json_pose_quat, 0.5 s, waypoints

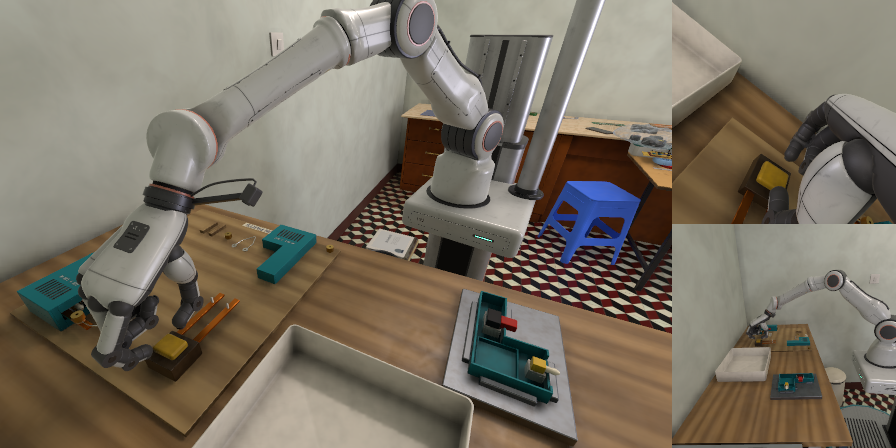R 811 -205 50, 4 0 -100, 98 18 4, 22, tips 24 37 154, 24 97 157, 9 62 105, -14 57 94, -30 56 84. Base. Camera 925 174 433, -71 -48 -51, -57 82 0
{"arm": {"position": [0.811, -0.205, 0.050], "rotation": [0.014, 0.639, 0.769, 0.012], "gripper": 0.022, "thumb": [0.024, 0.037, 0.154], "index": [0.024, 0.097, 0.157], "middle": [0.009, 0.062, 0.105], "ring": [-0.014, 0.057, 0.094], "little": [-0.030, 0.056, 0.084]}, "base": [0.000, 0.000, 0.000]}

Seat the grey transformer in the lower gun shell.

{"arm": {"position": [0.810, -0.200, 0.032], "gripper": 0.021, "thumb": [0.024, 0.036, 0.155], "ring": [-0.014, 0.057, 0.093]}}
